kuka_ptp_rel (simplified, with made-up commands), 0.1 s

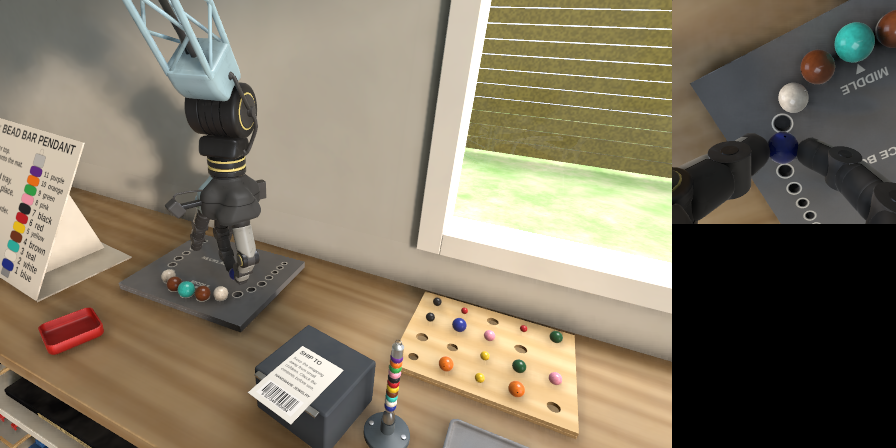R joints -12 49 1 96 -2 35 -52, 745 160 77, -1 0 -100, 41 91 0, 19, tips 0 -23 176, 30 111 168, 0 19 178, -30 111 168. Torso joints 634. Camera 277 -290 480, 79 42 -44, 48 -88 3

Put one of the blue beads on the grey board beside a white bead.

PTP_REL {A1 0.03, A2 0.73, A3 0.01, A4 -0.16, A5 -0.06, A6 -0.55, A7 0.03}
GRIP(4.1)
